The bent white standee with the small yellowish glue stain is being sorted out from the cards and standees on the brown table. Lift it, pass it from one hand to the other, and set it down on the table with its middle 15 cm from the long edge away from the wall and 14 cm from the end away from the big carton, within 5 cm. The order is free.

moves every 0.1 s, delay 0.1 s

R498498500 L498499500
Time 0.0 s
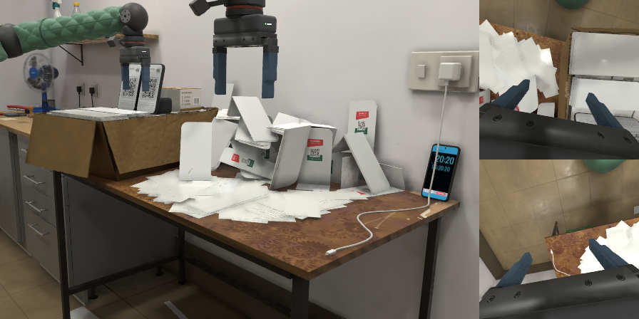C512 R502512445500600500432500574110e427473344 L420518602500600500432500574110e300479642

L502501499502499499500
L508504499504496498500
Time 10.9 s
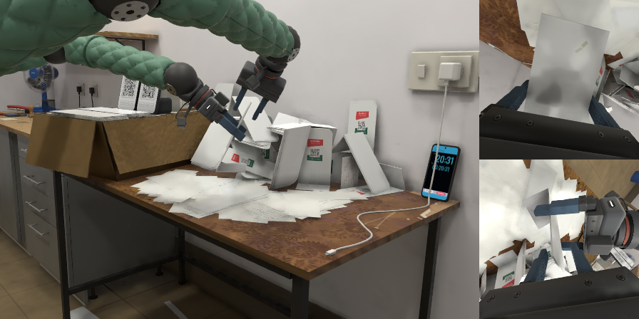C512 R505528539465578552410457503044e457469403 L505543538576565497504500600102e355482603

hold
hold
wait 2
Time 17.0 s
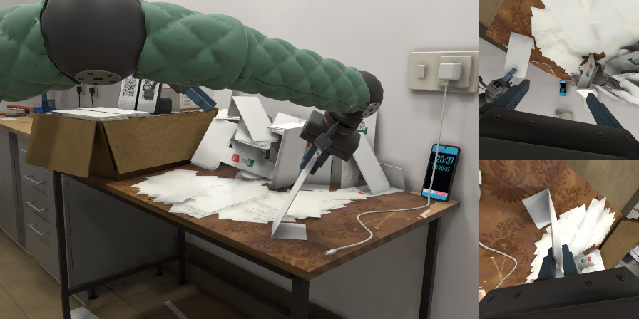C512 R539554487468578554411456511024e457489380 L484525540576565497504500600110e339468613

R500493497
R504484491
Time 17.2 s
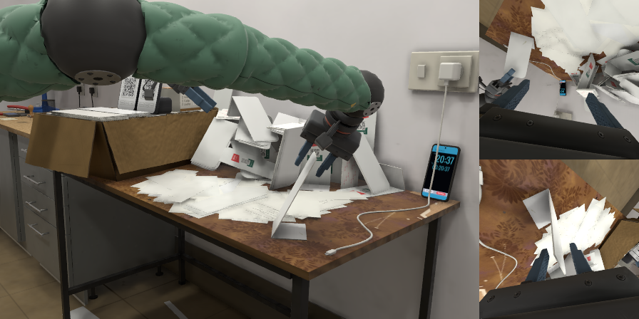C512 R539553487468578554411456511041e457489380 L484525539576565497504500600110e339468613

R508473483
R512463476
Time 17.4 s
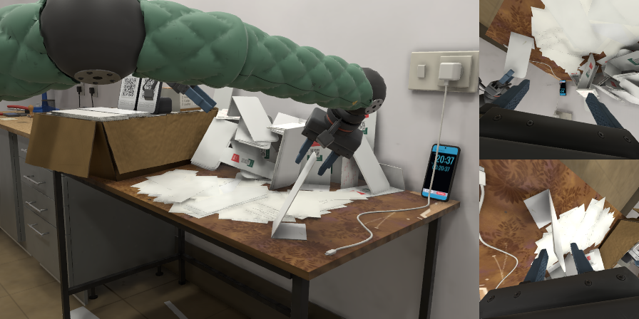C512 R541549485468578554411456511044e456488379 L484525540576565497505500600110e339468613

R514459472
R515455471
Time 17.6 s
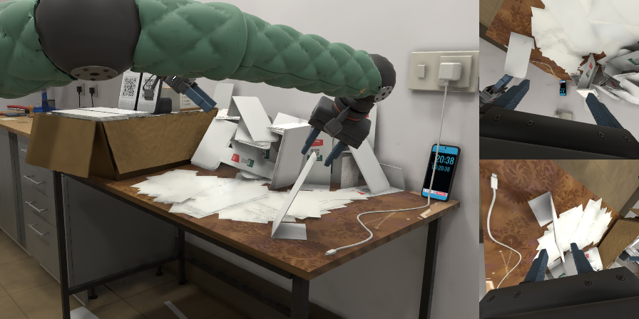C512 R543544481468578555411456511044e456487379 L484525539576565497505500600110e339468613

R514458472
R512464477
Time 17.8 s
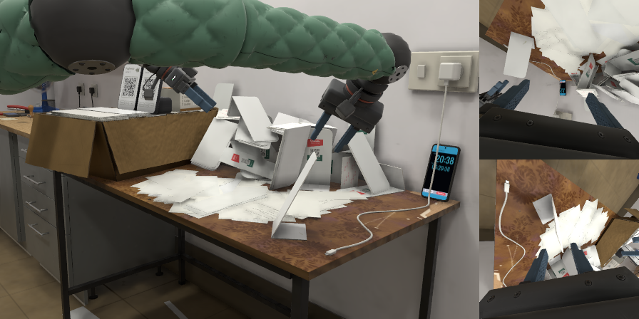C512 R547535475468577555411456511044e455486378 L484525539576565497504500600110e339468613

R508475483
R503486491
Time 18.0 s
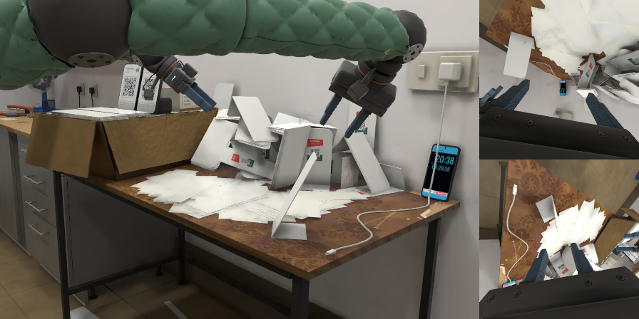C512 R550528469468577555411456511044e454484378 L484525540576565497504500600110e339468613

hold
hold
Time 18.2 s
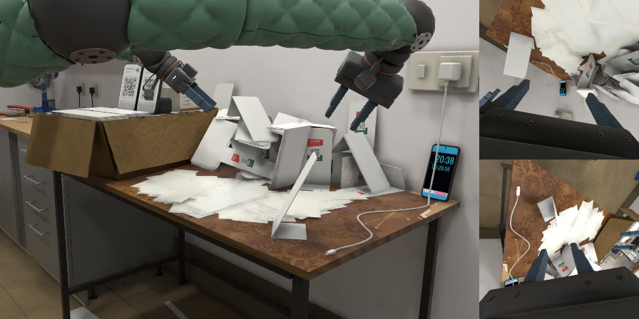C512 R551525467468578555411456511044e454483379 L484525540576565497504500600110e339468613

R498498500
hold
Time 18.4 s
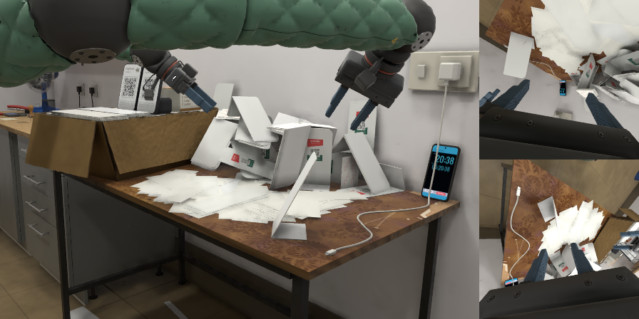C512 R551525467468578554411456511044e454483379 L484525539576565497504500600110e339468613

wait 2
R497497499
hold
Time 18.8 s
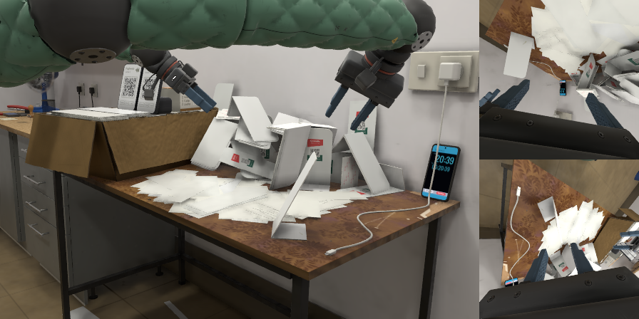C512 R551525467468578554411456511044e454483379 L484525539576565497505500600110e339468613

hold
R498498500
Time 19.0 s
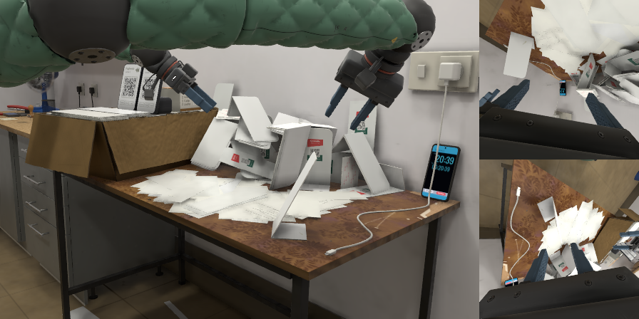C512 R551524467468578554411456511044e454483379 L484525540576565497504500600110e339468613

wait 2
R498498500
hold
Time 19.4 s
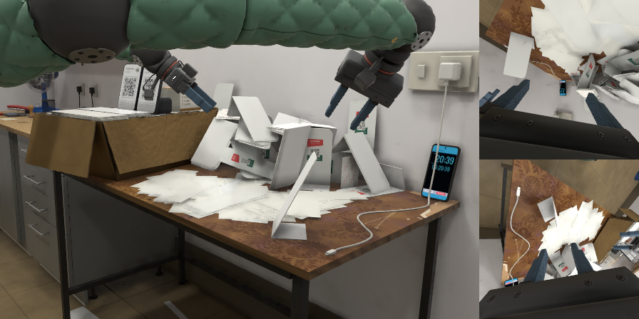C512 R551524467468578554411456511044e454483379 L484525540576565497504500600110e339468613

hold
hold
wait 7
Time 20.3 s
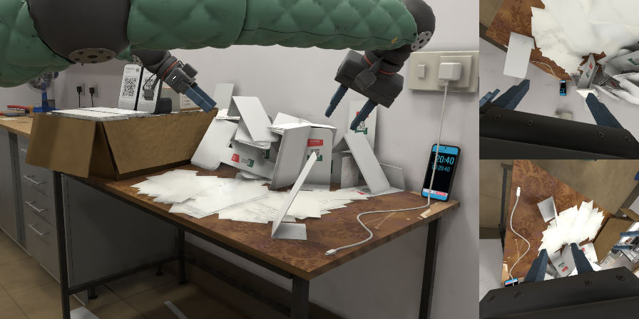C512 R551524467468578554411456511044e454483379 L484525540576565497504500600110e339468613

done
